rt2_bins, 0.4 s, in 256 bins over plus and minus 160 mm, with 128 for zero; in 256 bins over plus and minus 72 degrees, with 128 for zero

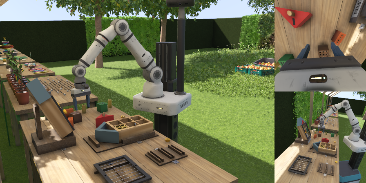R 522 -239 117, 0 1 -100, 96 -27 -1, 74. Base. Camera 1599 877 594, -81 -53 -25, -54 84 -2

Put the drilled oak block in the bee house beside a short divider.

0 121 78 124 128 129 130 83 128 128 128
